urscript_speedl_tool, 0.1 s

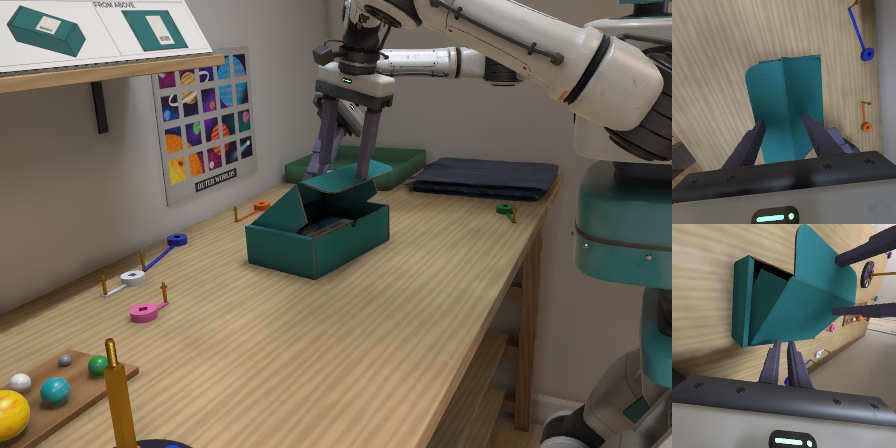R -49 281 1219, -36 76 -53, -44 -65 -62, 13. L 4 241 1093, -17 98 12, -79 -21 58, 70. Base. Camera 1216, -1 31 95, 100 4 0

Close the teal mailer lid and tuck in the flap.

speedl(in_tool([-0.072, -0.052, 0.149, -0.03, -0.15, 0.06]), a=5) # right
rq_move(230) # right
speedl(in_tool([-0.002, -0.005, 0.005, 0.00, 0.00, 0.00]), a=5) # left
rq_move(115) # left
set_base([0.000, 0.000, 0.00])
